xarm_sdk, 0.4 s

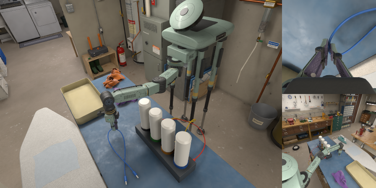R 907 115 73, 4 1 -100, 70 71 4, 5. Base. Camera 1132 824 922, -42 -65 -64, -79 61 -9
arm.set_servo_cartesian([906.7, 114.7, 72.8, 177.8, 1.3, 135.4])
arm.set_gripper_position(39)
base.move(0.0, 0.0, 0.0)

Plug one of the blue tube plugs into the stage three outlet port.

arm.set_servo_cartesian([902.8, 107.9, 147.1, 170.2, 5.7, 129.8])
arm.set_gripper_position(0)
base.move(0.0, 0.2, 0.0)
